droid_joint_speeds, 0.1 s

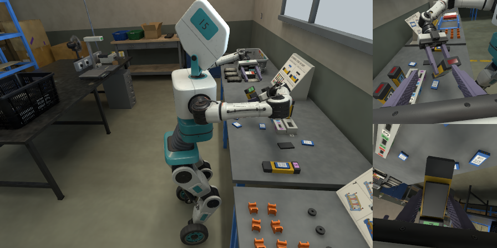R joints 99 23 -103 85 -29 47 97, 451 115 1008, -21 81 -54, -91 -37 -20, 58. L joints 79 65 -63 83 -36 83 -68, 481 218 1103, 0 -91 -42, -100 0 0, 84. Torso joints 327. Base. Camera -91 -1031 1595, 7 85 -53, 99 -12 -6

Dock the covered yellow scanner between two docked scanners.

[0.38, -0.09, -0.41, 0.21, 0.39, -0.87, 0.88, 0.63, 0.02, -0.01, 0.00, -0.02, 0.00, 0.02, 0.02, 0.34, -0.012, 0.000, 0.000, 0.00]
